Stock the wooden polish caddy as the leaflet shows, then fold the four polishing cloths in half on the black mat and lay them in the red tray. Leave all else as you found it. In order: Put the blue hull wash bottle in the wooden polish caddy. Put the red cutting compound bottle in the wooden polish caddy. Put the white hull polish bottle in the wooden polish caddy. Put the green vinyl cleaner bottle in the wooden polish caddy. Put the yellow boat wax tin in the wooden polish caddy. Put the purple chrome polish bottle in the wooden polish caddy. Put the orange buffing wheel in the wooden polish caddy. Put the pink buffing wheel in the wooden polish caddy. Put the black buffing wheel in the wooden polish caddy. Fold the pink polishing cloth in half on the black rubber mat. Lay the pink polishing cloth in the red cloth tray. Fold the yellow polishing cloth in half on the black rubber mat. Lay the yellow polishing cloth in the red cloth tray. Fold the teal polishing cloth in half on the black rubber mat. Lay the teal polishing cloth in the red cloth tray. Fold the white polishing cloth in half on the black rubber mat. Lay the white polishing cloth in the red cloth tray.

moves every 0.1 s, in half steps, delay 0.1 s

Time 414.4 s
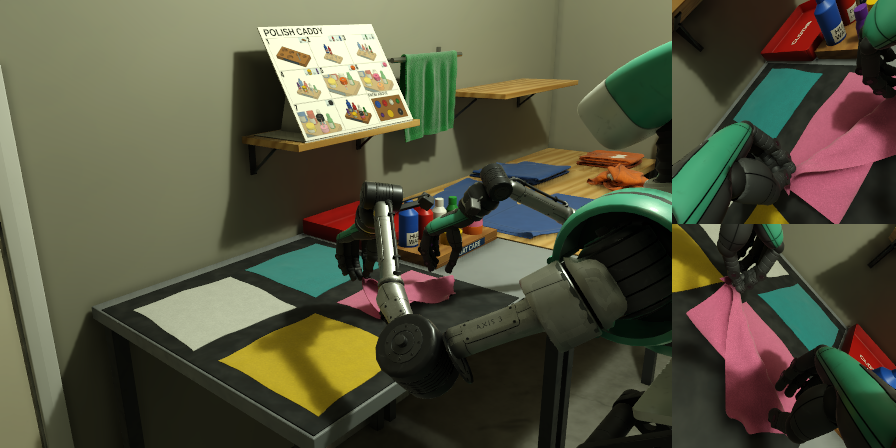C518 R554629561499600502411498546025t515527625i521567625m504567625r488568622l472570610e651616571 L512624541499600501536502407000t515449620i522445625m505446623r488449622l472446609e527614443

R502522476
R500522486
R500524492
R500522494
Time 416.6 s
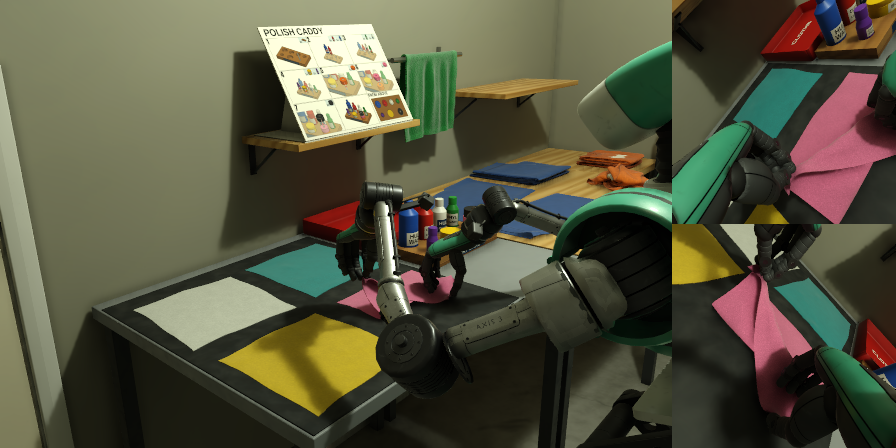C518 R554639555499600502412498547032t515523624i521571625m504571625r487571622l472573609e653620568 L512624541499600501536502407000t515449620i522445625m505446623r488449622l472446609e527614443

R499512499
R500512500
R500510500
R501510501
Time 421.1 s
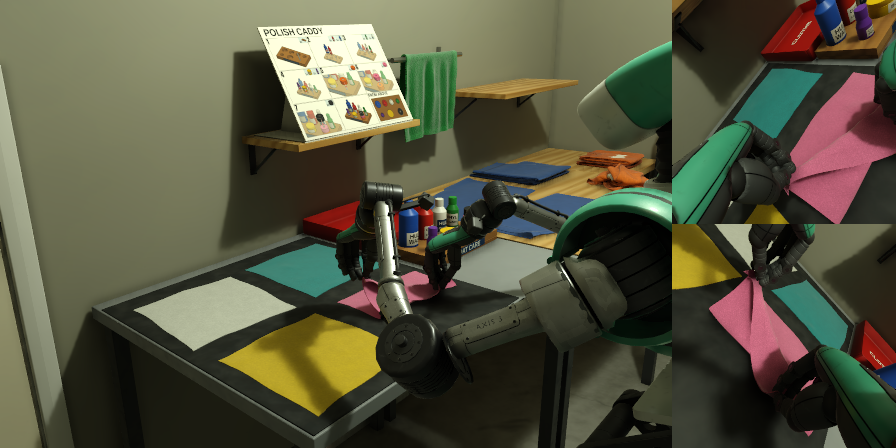C518 R554634556499600501412498547000t517547621i523557626m504556625r488552621l472554610e651619569 L512623541499600501536502407000t515449620i522445625m505446623r488449622l472446609e527614443

R497478514
R495478518499498499500
R495478521499496499500i497483493
R495478521t501519491
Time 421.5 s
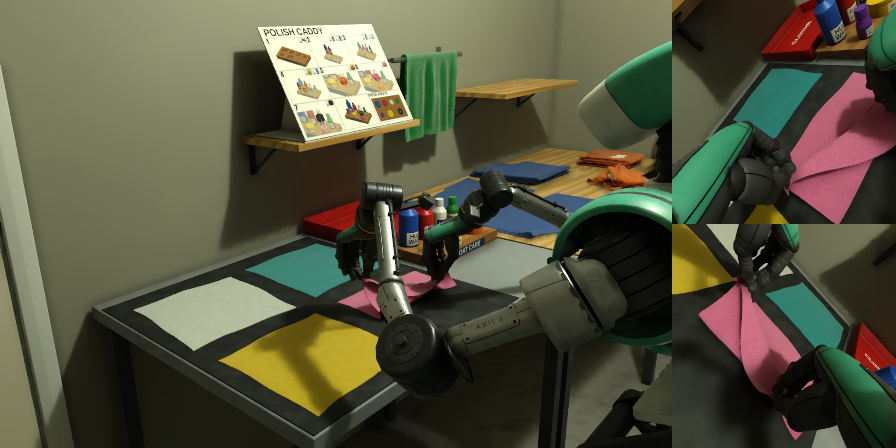C518 R553630560499600501411499546000t517547621i522557626m504555625r488551621l472553610e650616571 L512624541499600501536502407000t515449620i522445625m505446623r488449622l472446609e527614443

R494480522500498500500
R492482524
R492486524500498500500r500499500l500499500
R491490525m501493497
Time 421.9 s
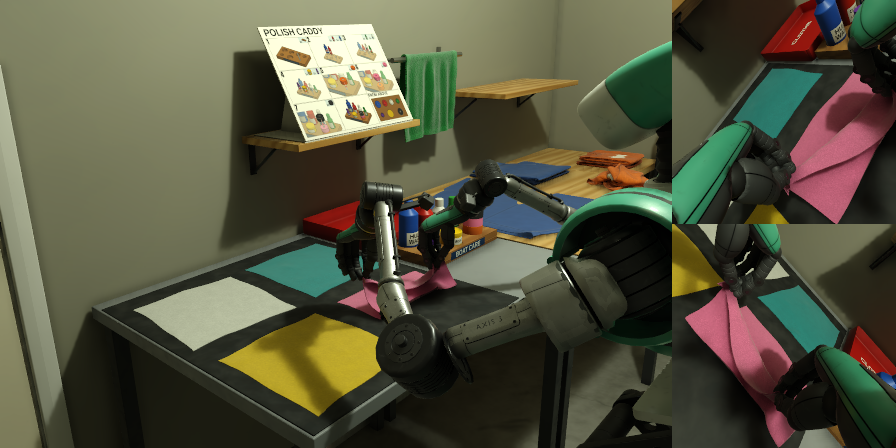C518 R551626565500600501410499544000t516547621i520558626m504556625r488551622l472553610e649614572 L512624541499600501536502407000t515449620i522445625m505446623r488449622l472446609e527614443

R489490527501498501500
R488492528501496501500
R488494525
R489496521
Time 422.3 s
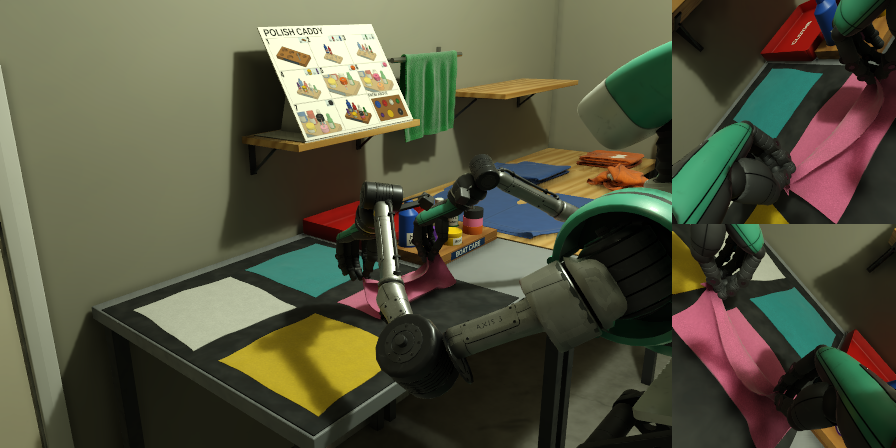C518 R549625570499600501410499543000t516547621i520558626m504556625r488550621l472552610e648613572 L512623541499600501536502407000t515449620i522445625m505446623r488449622l472446609e527614443

R492496515
R495496513
hold
R499498501500498500500
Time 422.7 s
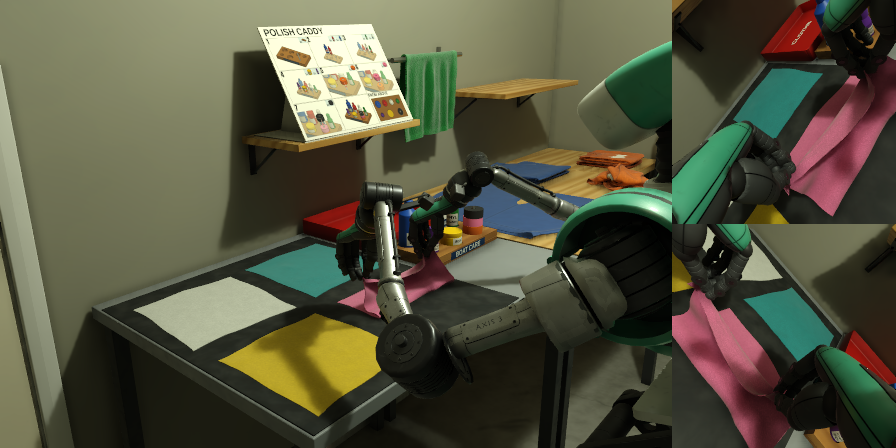C518 R547624573499600501409499542000t516547621i520558626m504556625r488550621l472552610e647611572 L512624541499600501536502407000t515449620i522445625m505446623r488449622l472446609e527614443

hold
R500500500
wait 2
R501498501
R500498503
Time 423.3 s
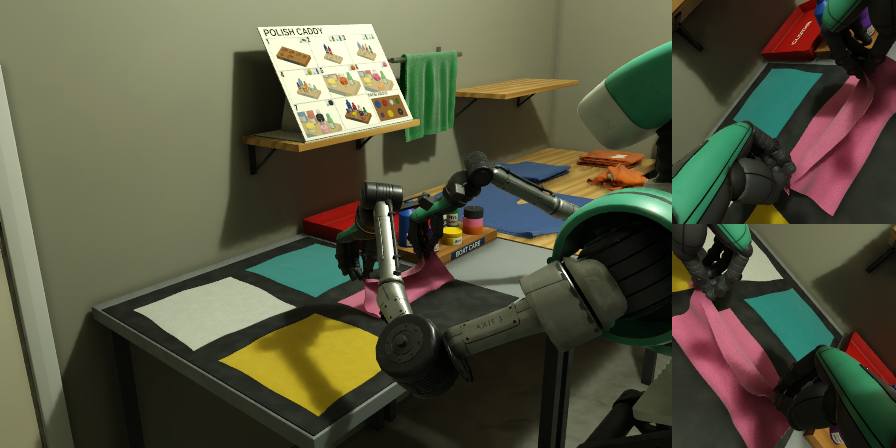C518 R547624573499600501409499542000t516547621i520558626m504556625r488550621l472552610e647611572 L512624541499600501536502407000t515449620i522445625m505446623r488449622l472446609e527614443

R500498506 L500500503
R501500507 L498500504
R501500510 L497498506
R501498510 L496498504
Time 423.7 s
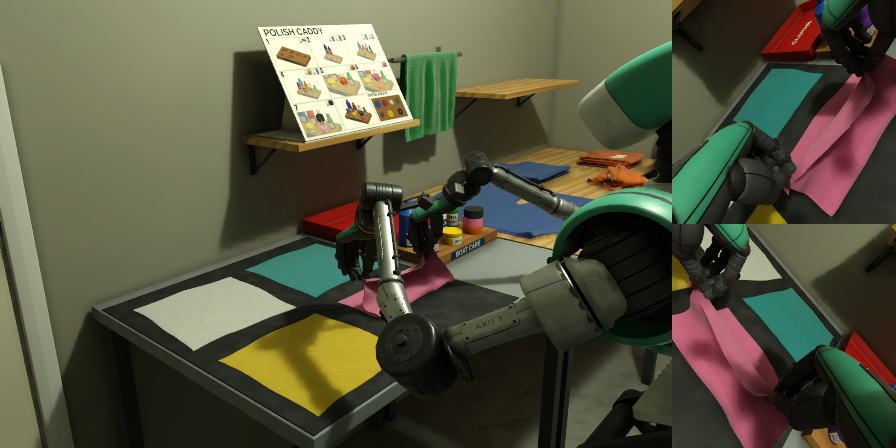C518 R547624575499600501409499542000t516547621i520558626m504556625r488550621l472552610e647611573 L512624542499600501536502407000t515449620i522445625m505446623r488449622l472446609e527613444

R500498511 L496500504
R500498511 L497500506
R500500511i500482493 L497500506
R500500511 L497502506
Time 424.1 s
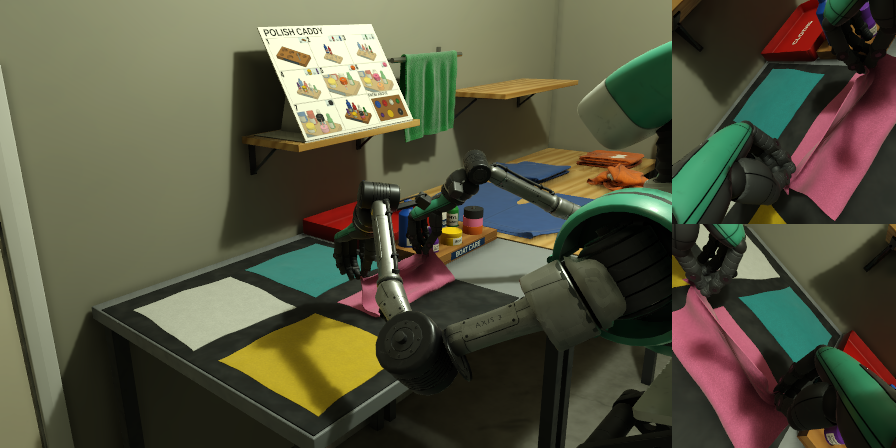C518 R547624578499600501409499542000t516547621i521558626m504556625r488550621l472552610e647611573 L511624543499600501536502407000t515449620i522445625m505446623r488449622l472446609e527613445

R498502510 L497504506
R498502510 L496504507
R495506510 L496504507
R495506510 L494506508
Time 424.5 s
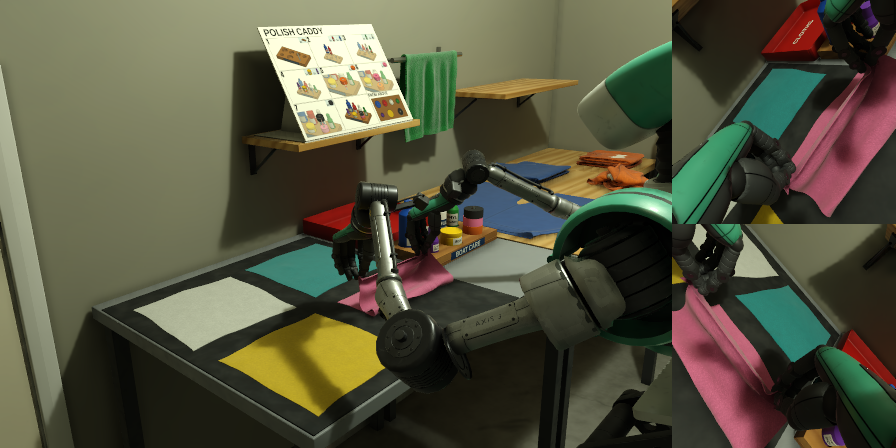C518 R547625579499600501409499542000t517547621i524557626m504556625r488550621l472552610e647611573 L510625545499600501536501407000t515449620i522445625m505446623r488449622l472446609e528613445

R495506510 L494506508
R495506510 L494506505
R497506508 L494506505
R497504506 L497504506
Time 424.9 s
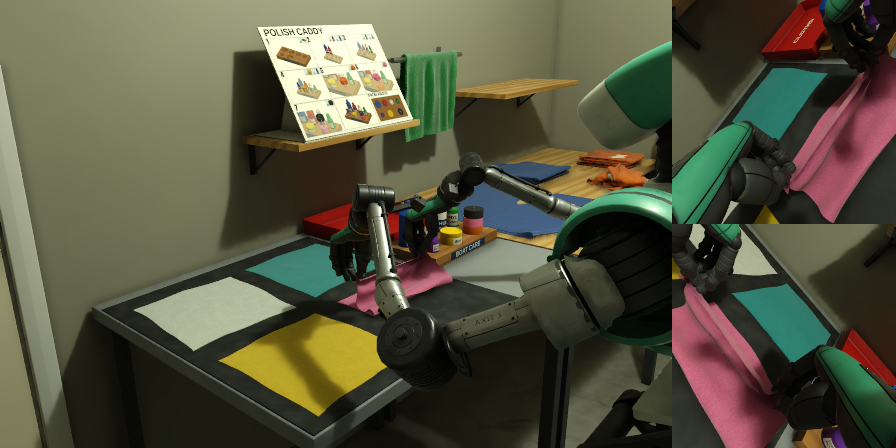C518 R546626582499600501409499542000t517547621i524557626m504556625r488550621l472552610e647611573 L508626546499600501536501407000t515449620i522445625m505446623r488449622l472446609e528613447

R497502506 L498502504
L499502501
R501500501 L499500501
hold
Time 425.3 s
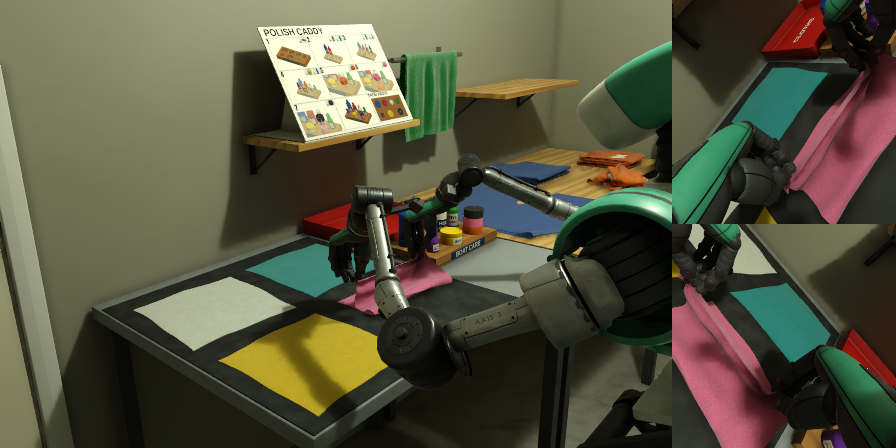C518 R545627583499600501409499542000t517547621i524557626m504556625r488550621l472552610e646611573 L508627547499600501536501407000t515449620i522445625m505446623r488449622l472446609e528613447

hold
R500500500
hold
R499502501 L497502500
R497502503 L497504503
R494506505 L494508505
R491510508 L491510508
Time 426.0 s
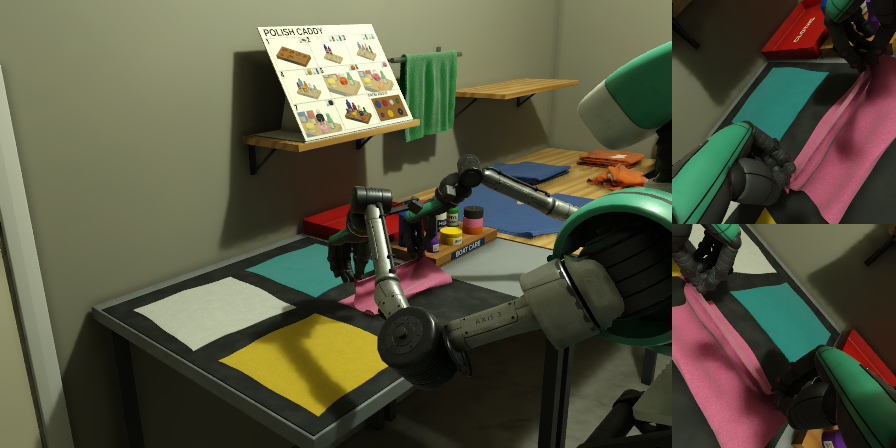C518 R545627583499600501409499542000t517547621i524557626m504556625r488550621l472552610e646611572 L508627548499600501536502407000t515449620i522445625m505446623r488449622l472446609e528613448

R488514511 L488514511
R485516514 L488514514
R485516514 L488516514
R487514512t502519491 L487514512
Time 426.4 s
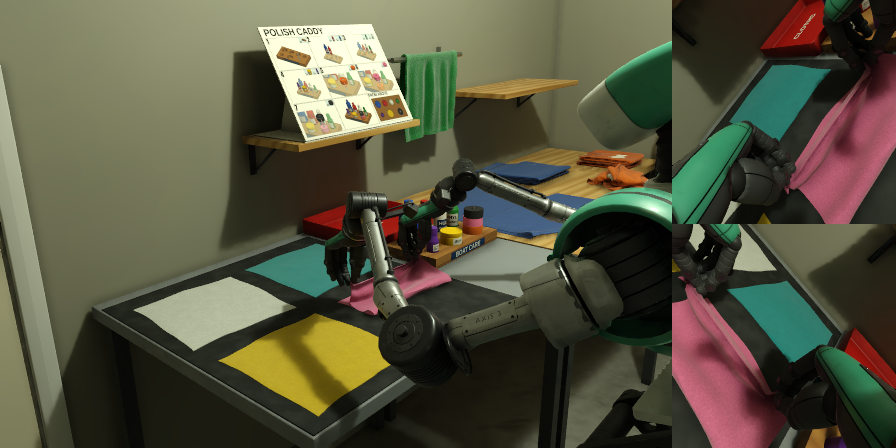C518 R542630585499600501409499542000t517547621i524557626m504556625r488550621l472552610e644611572 L505630550499600501536501407000t515449620i522445625m505446623r488449622l472446609e529613449

R490514510 L488514511
R493514510m500492496 L491514508
R494514508r500499500 L494514508
R493514507 L494512508
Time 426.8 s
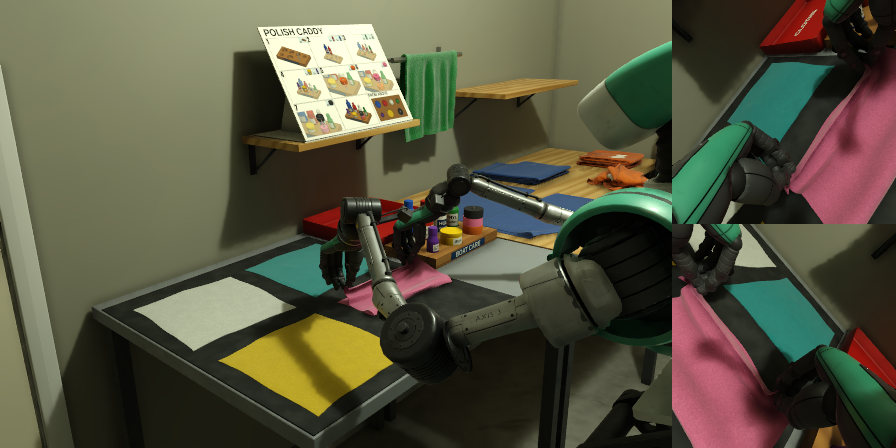C518 R540634588499600501409499542000t517548622i524557626m504556625r488550621l472552610e643612571 L503634552499600501536501407000t515449620i522445625m505446623r488449622l472446609e530613452

R493514507l500499500 L493512507
R493512507 L494514505
R494512505 L494512505
R496510504 L494510505
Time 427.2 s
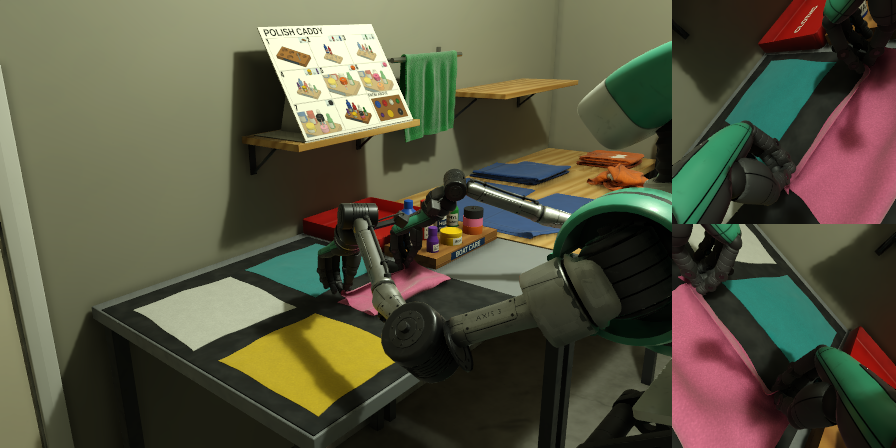C518 R538637590499600501409499542000t517548622i524557626m504556625r488549621l472551610e642612570 L501637554499600501536501407000t515449620i522445625m505446623r488449622l472446609e530614453

R498506504 L497506503
R500504503 L499504501
hold
R500500500
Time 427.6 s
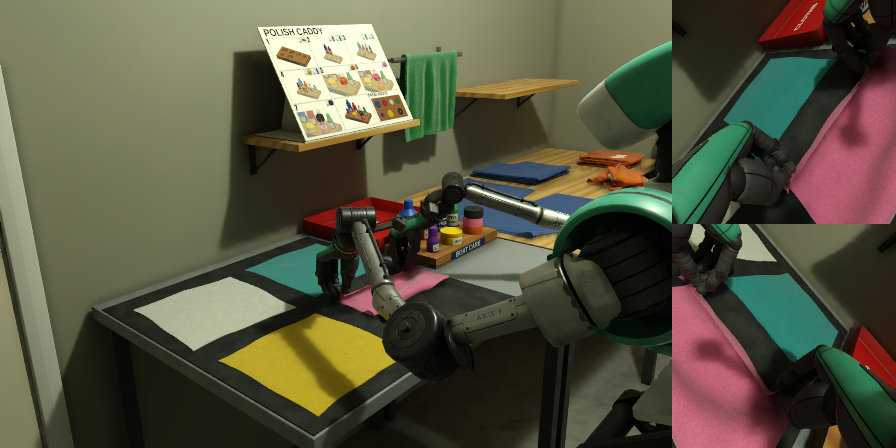C518 R537638590499600501409499542000t517548622i524557626m504556625r488549621l472551610e641612570 L501638555499600501536501407000t515449620i522445625m505446623r488449622l472446609e531614453

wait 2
Rt501516492i496483494m501493497r500501500l500501500 Lt503487494i498513495m500503499r500499500
R500498500t500506497i497489496m501495498r500503500l500503500 Lt502497499i498508497m500501500r500497500l500498500
Rt499493501i498497498m500500499r500507500l501506500 L500498500t500510503i499500499m500497501r500494500l500495500
R499498501t499489503i499500499m500502500r500508500l500506500 L499498501t500514504i499498500m500496502r500494500l500495500
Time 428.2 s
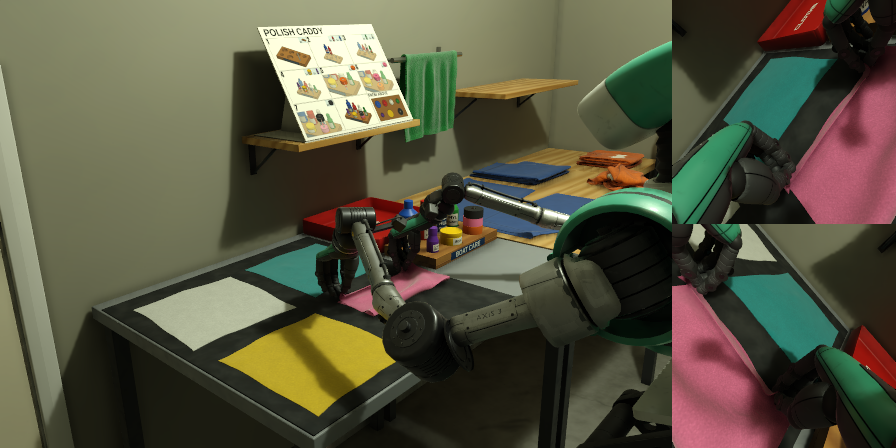C518 R537639590499600501409499542000t516547622i522557627m504555625r488551621l472553609e641612570 L501638555499600501536501407000t515450621i521444626m504447624r488448622l472445609e531614453

Rt499486503i499502499m500505500r500508500l500505499 Lt500516504i500496500m500494502r500493500l500494500
R499498501t499488502i499503499l500506500 L500498503t500510502
R499498501t500493500i500504500m500505500r500505500l500507500 Lt500507501i500496500m500496500r500495500l500495500
R499498501t500498500r500503500 L499498501
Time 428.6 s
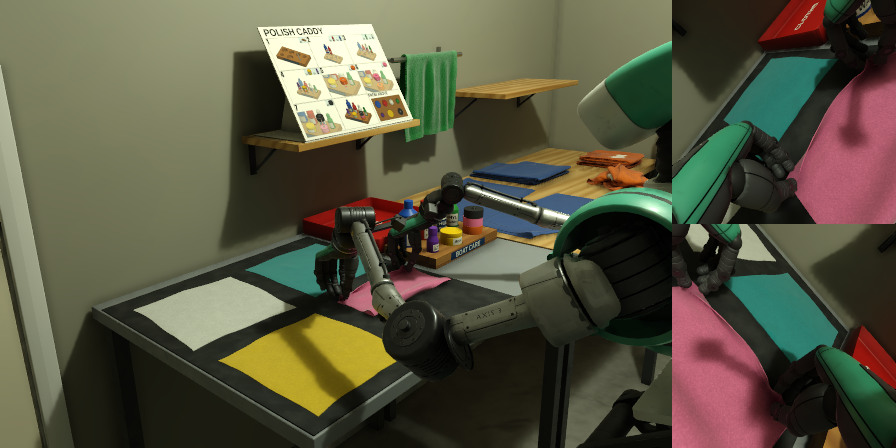C518 R537638591499600501409499542012t515532625i521559625m504560625r488560621l472560609e641612570 L500638555499600501536501407010t515466624i521441625m504441626r488440622l472439609e531613454

Rt500498500i500504500m500504500r500504500l500505500 L499500501t500504500i500496500m500496500r500496500l500495500
R499500501t500499500i500503500m500502500 L499500501
R499496501t500497500i500504500m500503500r500504500l500504500 L499496501t500504500i500496500m500496500r500496500l501496500
R499492501 L499492501
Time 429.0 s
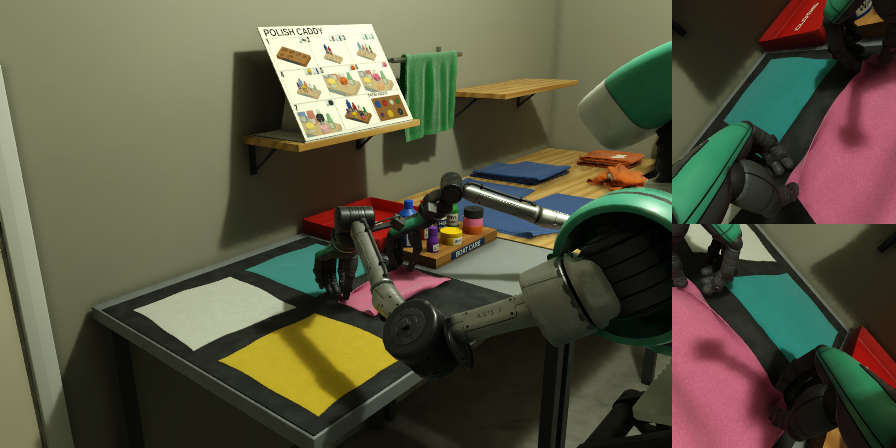C518 R537638591499600501409499542018t515530624i521563625m504563625r488564621l472566609e641612570 L500638556499600501536501407018t515469625i521437625m504437626r488436622l472434609e531613454

R499486501t500496500i500503500m500504500r500503500l500503500 L499486501t500504500i500497500m500497500r500497500l500497500
R499482501 L499482501
R499478501t500497500i500503500m500503500r500503500l500503500 L499478501t500503500i500497500m500497500r500497500l500497500
R499478501m500502500 L500478500
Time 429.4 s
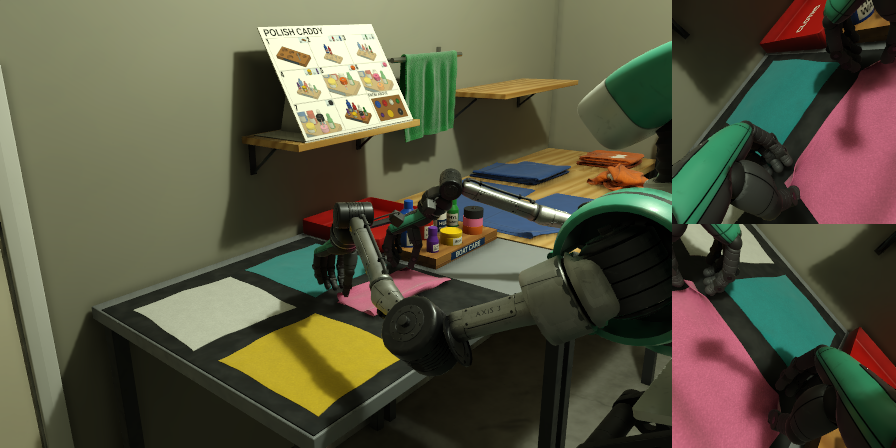C518 R536635591499600501409499542026t515526624i521567625m504567625r488567621l472569609e639611570 L500635556499600501536501407026t514474625i521433625m504433626r488433622l472431609e530612455

R500480500t500498500i500503500m500502500r500503500l500503500 L499480499t501502500i500497500m500497500r500497500l500497500
R500486500 L497484500
R499490499 L499490501
Lt500501500
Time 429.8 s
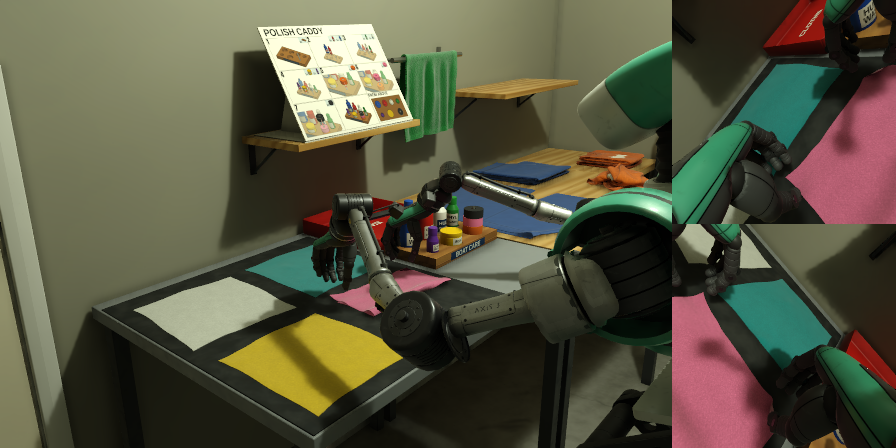C518 R536632592499600501409499542030t514525624i521569625m504569625r488570621l472572609e639609571 L499632556499600501536502407031t515475625i521430625m504430626r488430622l472428609e530610456

R500498500
hold
hold
R507500493e511498506 L507500493
R516500488501500501500 L516500488501500501500
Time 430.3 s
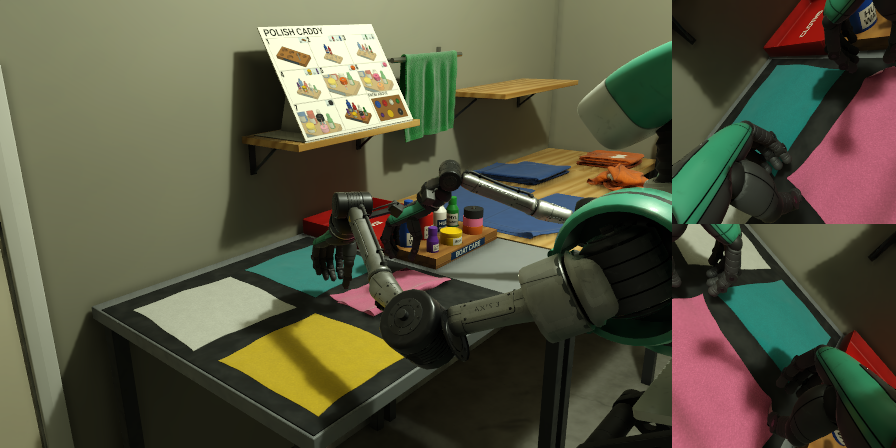C518 R536632591499600501409499542031t514524624i521570625m504570625r488571621l472573609e639609571 L500631556499600501536502407032t515476625i521430625m504430626r488429622l472427609e530610456

R528500477 L528500480503500503500
R538500467503500503500t501499500m500501500 L538498473503500503500
R545498463504500504500 L544500468503500503500
R547500462504500504500 L548500466503500503500
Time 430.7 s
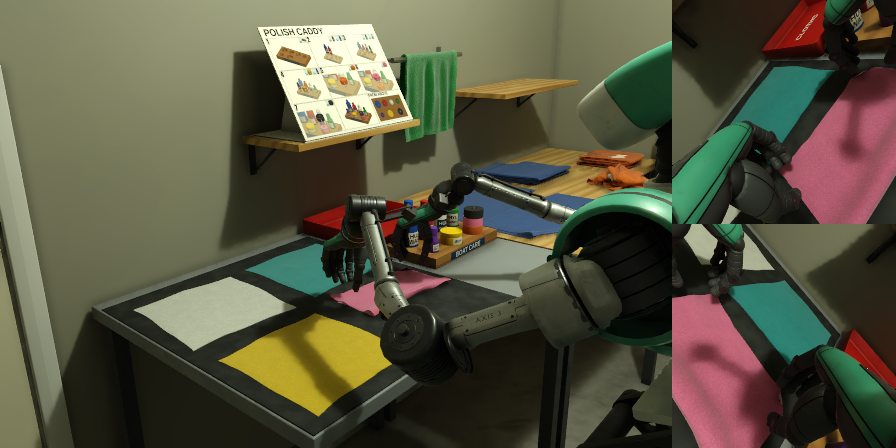C518 R544632585497600504409495542031t515524624i521570625m504570625r488571621l472573609e648612572 L507631551496600503536505407032t515476625i521430625m504430626r488429622l472427609e530615449

R548502461503500503500 L548502466504500502500
R544504462503500503500 L546504468504500502500
R538506467 L538508473e501512466
R529512476501500501500 L529512478501500501500
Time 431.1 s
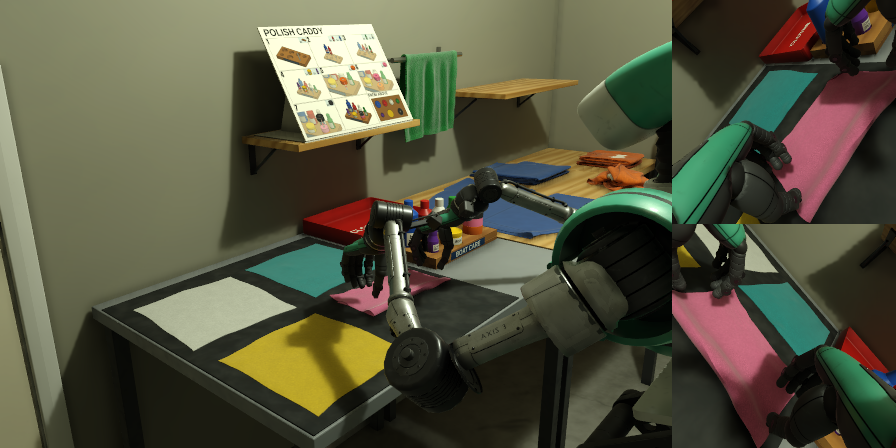C518 R553632577494600506409492542032t515524624i521570625m504571625r488571621l472573609e657615573 L516632544494600506536508407032t515476625i521430625m504430626r488429622l472427609e530619441

R520516484 L519516485
R512520489 L513520491
R506518495 L506518495
R503516497 L504516496
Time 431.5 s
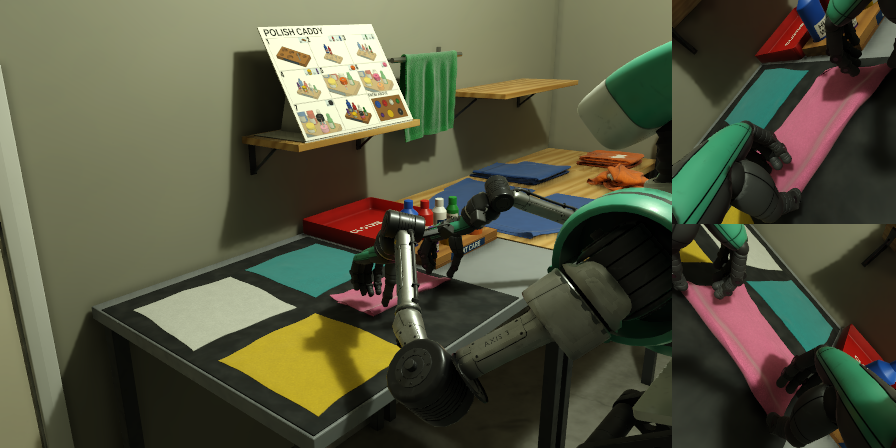C518 R556636575494600506409491542032t515524624i521570625m504571625r488571621l472573609e661617572 L519636542494600507536509407032t515476625i521430625m504430626r488429622l472427609e531621437

R501512499 L501512499
R500510500 L500510500
R500510500 L500510500
R499512499 L500512500
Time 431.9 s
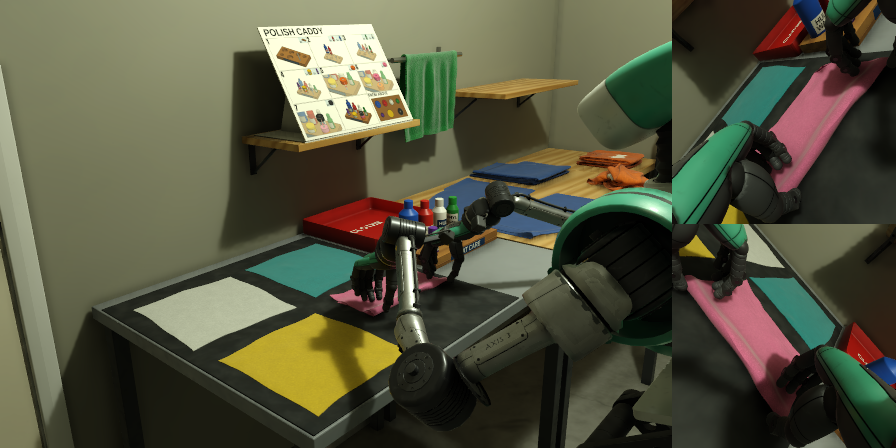C518 R556639575494600506409492542032t515524624i521570625m504571625r488571621l472573609e662618571 L519639542494600507536508407032t515476625i521430625m504430626r488429622l472427609e532622436

R500510500 L500510500
R500510500 L500508500
L501506499
R501506499 L501506499
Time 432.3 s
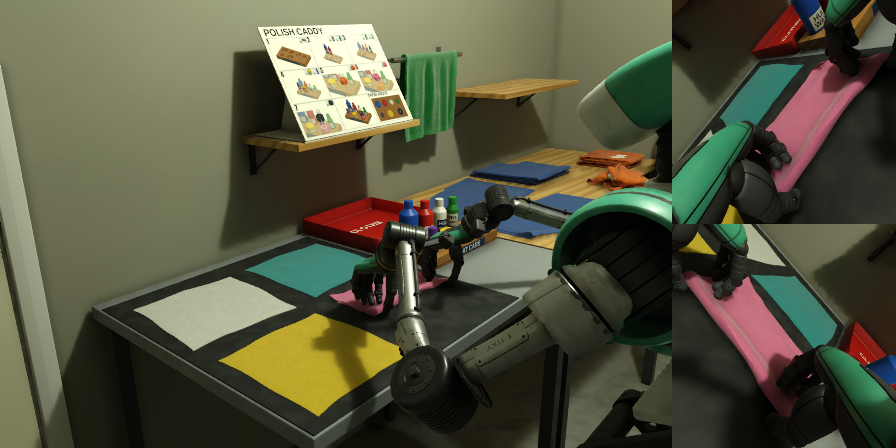C518 R556640575494600506409491542032t515524624i521570625m504571625r488571621l472573609e662618571 L519640542494600507536509407031t515476624i521430625m504430626r488429622l472427609e532623436

Lt500501500
R500506500t500499500
hold
Lt500502500
Rr500498500l500498500 Lt500501500m500501500r500502500l500502500
Rt500503500i500498500m500499500r500494500l500495500 Lt501496500i500502500m500502500r500506500l500506500
R499506499t501508498i500496499m500498499r500495500 Lt501492499i500504499m500503499
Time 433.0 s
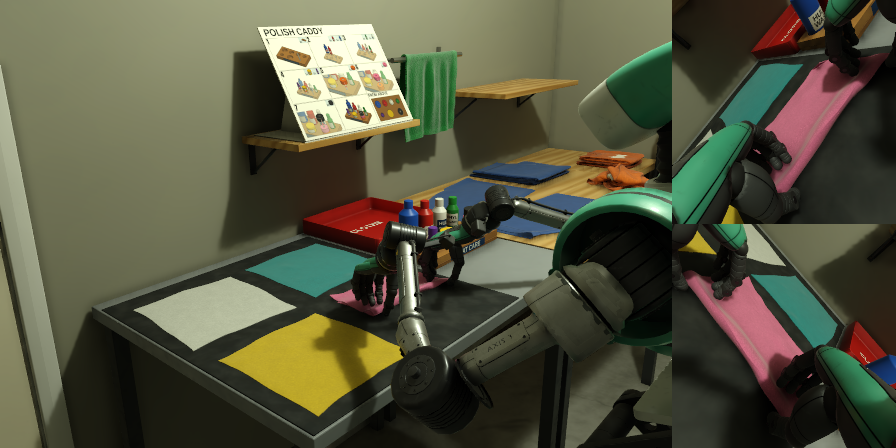C518 R556641575494600506409492542031t515524624i521570625m504571625r488570621l472572609e662619571 L519640542494600507536508407031t515475624i521430625m504430626r488430622l472428609e532623436

Rt501515497i500492499m500496499 Lt501486497i500507498m500504498
Rt502519495i500491498m500495499r500498500l500498500 Lt502485496i500507498m500504498r500503500l500503500
Rt501511498i500495499l500498500 Lt500505501i500498501m500499501r500497500l500497500
Rt500503500i500497500m500497500r500497500l500496500 Li500496502
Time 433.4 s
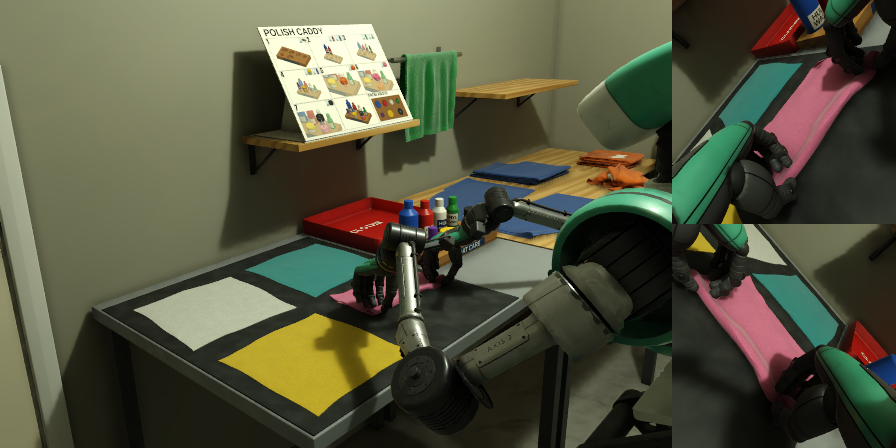C518 R556641574494600506409492542010t516539621i521562624m504566624r488565621l472567609e662619571 L519641542494600506536508407012t516462621i521437623m504435624r488436622l472434610e532623436

Rt500497501i500500501r500497500 L500498500t499510503i500497502m500499501r500498500l500498500
R500500500t499495502r500496500l501496500 Lt500501501i500501500r500504500l500504500
Rt499495502m500498500 Lt499504501i500501500r500501500l500501500
Rt499496502m500499501r500498500 Lt499503501i500502500m500502500r500501500l500501500
